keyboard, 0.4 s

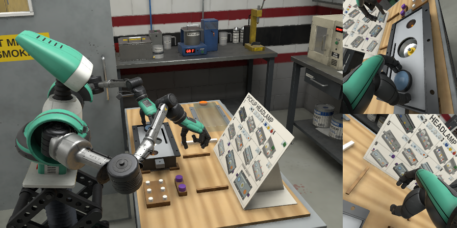R 70 638 1156, 1 100 1, 99 -1 11, 50, tips 15 14 124, 24 79 125, 6 79 125, -10 40 66, -22 39 60. L -125 691 1435, 5 100 6, -64 -1 77, 65, tips 15 -7 124, 24 -90 125, 6 -86 125, -10 -41 64, -22 -39 56. Base. Camera 773, -1 40 92, 100 3 0

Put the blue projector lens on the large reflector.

L> r15 index 0 2 1 little 0 0 2
